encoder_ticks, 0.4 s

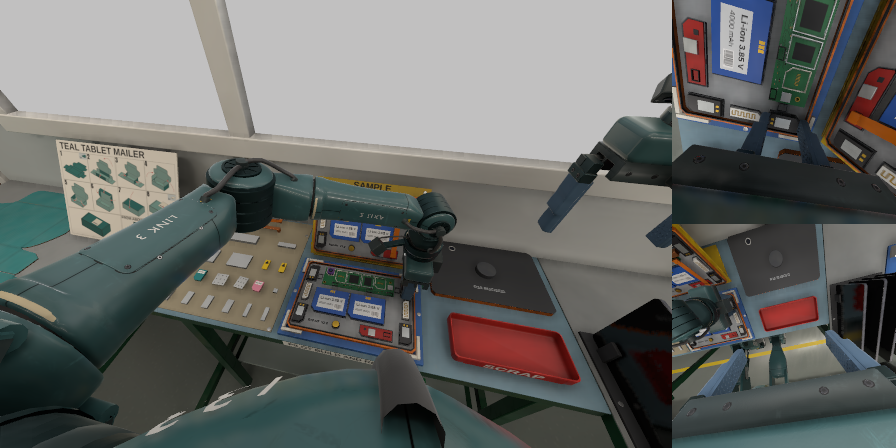R joints 119 59 -94 113 -68 103 -125, 386 -255 1058, 0 0 -100, 0 -100 0, 110. L joints 81 -1 -101 73 -95 78 -14, 447 -74 783, -1 1 -100, 100 0 -1, 39. Torso joints 334. Base. Head 12 43. Camera 110 17 1266, 71 15 -69, 21 -98 0
3398,2719,975,3328,1270,3218,631,110,2972,2033,903,2876,965,2935,1884,39,334,0,0,2048,2184,2542

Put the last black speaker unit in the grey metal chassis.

3398,2719,975,3328,1270,3218,631,110,2976,2034,905,2879,966,2938,1885,54,334,0,0,2048,2184,2542
